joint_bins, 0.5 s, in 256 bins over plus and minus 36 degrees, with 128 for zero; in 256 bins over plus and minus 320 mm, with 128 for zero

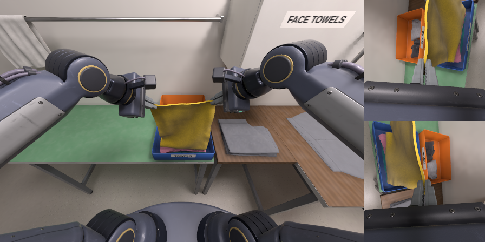R joints -13 -11 19 95 -14 63 -67, 394 -111 377, 58 32 -75, 79 0 61, 3. L joints -16 -11 18 99 -15 61 -65, 385 101 366, 58 -33 -75, -79 0 -61, 3. Torso joints 387. Base. Head 0 45. Camera 52 0 623, 71 0 -71, 0 -100 0

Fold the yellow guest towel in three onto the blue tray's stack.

128 128 127 132 129 124 127 0 128 128 127 132 129 125 128 0 128 128 128 128 128 128
